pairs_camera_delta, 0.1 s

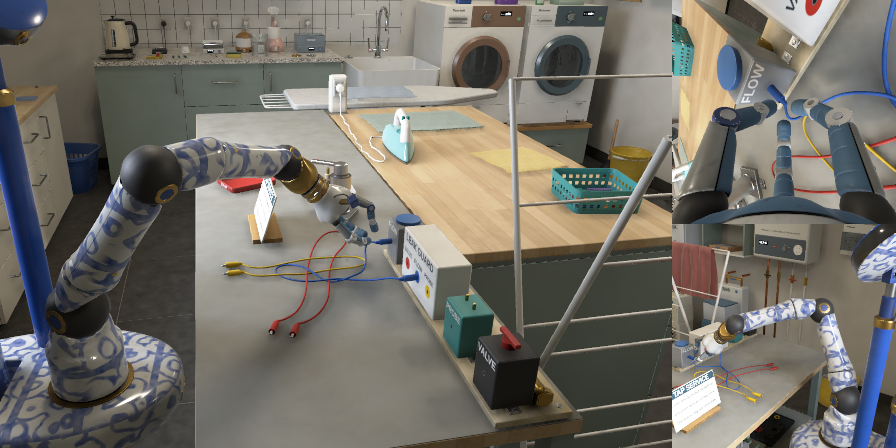R 69 20 1318, 69 58 42, -69 70 17, 20, tips 0 -18 147, 16 9 147, -15 9 146. Base. Camera 634, 2 -91 -41

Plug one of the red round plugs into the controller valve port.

position x=-6 y=-3 z=-4 rotation rx=+0.0 ry=+2.7 rz=+1.2 thumb thumb_x=+0 thumb_y=-1 thumb_z=+0 index index_x=+0 index_y=+0 index_z=+0 middle middle_x=+0 middle_y=+0 middle_z=+0 | base forward=+0 left=+0 turn_left=+0.0
